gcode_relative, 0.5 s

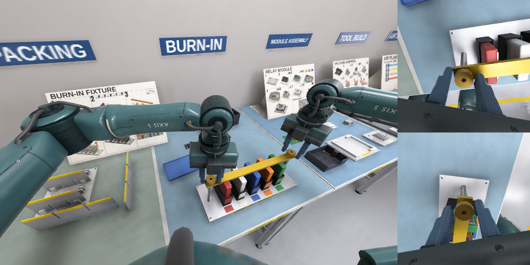R 423 -361 134, -1 0 -100, -82 -57 1, 35. L 345 -66 134, -1 0 -100, -11 -99 0, 35. Base. Camera 115 -9 484, 78 -8 -62, -10 -100 0

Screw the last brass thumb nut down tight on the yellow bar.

T1 G91 G1 X0.3 Y0.1 Z-0.2 A0.6 B-0.1 C60.4 S35.2
T2 G91 G1 X-0.1 Y0.1 Z0.0 A0.0 B-0.1 C60.5 S35.2
